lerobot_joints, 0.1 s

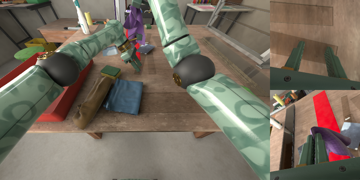R joints 105 -15 -20 56 29 -93 66, 819 0 282, 87 14 -46, 0 -96 -29, 4. L joints 109 -1 -79 28 141 -98 -44, 712 -21 21, -9 -54 -83, -98 19 -1, 41. Torso joints 105. Base. Head 0 50. Camera 262 0 347, 64 0 -77, 0 -100 0
{"right_j1.pos": 105.0, "right_j2.pos": -15.0, "right_j3.pos": -19.8, "right_j4.pos": 56.4, "right_j5.pos": 29.2, "right_j6.pos": -93.0, "right_j7.pos": 65.9, "right_grip.pos": 3, "left_j1.pos": 109.3, "left_j2.pos": -1.3, "left_j3.pos": -79.3, "left_j4.pos": 28.1, "left_j5.pos": 140.8, "left_j6.pos": -98.1, "left_j7.pos": -44.0, "left_grip.pos": 37, "t1.pos": 104.8, "forward.pos": 0.0, "left.pos": 0.0, "turn_left.pos": 0.0, "pan.pos": 0.1, "tilt.pos": 50.0}

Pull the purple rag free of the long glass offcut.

{"right_j1.pos": 105.9, "right_j2.pos": -15.0, "right_j3.pos": -20.1, "right_j4.pos": 55.8, "right_j5.pos": 28.8, "right_j6.pos": -93.1, "right_j7.pos": 65.5, "right_grip.pos": 5, "left_j1.pos": 108.9, "left_j2.pos": -2.6, "left_j3.pos": -79.4, "left_j4.pos": 25.7, "left_j5.pos": 141.0, "left_j6.pos": -99.0, "left_j7.pos": -44.5, "left_grip.pos": 37, "t1.pos": 104.2, "forward.pos": 0.0, "left.pos": 0.0, "turn_left.pos": 0.0, "pan.pos": 0.2, "tilt.pos": 50.0}
